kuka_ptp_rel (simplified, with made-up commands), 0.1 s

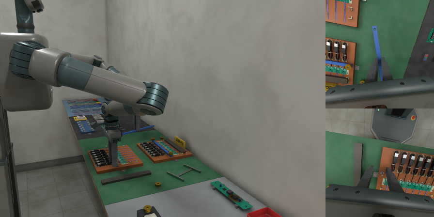R joints 74 26 -114 128 -122 77 -73, 376 -90 51, 1 -1 -100, -5 100 -1, 44. L joints 83 44 -110 94 -98 65 -107, 613 300 76, 0 1 -100, -36 93 0, 13. Torso joints 814. Base. Camera 153 -1203 565, 38 90 -22, 92 -39 1

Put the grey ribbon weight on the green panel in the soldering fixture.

R: PTP_REL {A1 0.64, A2 2.90, A3 -0.45, A4 -0.64, A5 0.58, A6 -1.61, A7 -3.56}
L: PTP_REL {A1 -0.64, A2 2.18, A3 0.20, A4 4.41, A5 -2.05, A6 0.47, A7 11.13}
L: GRIP(0.0)
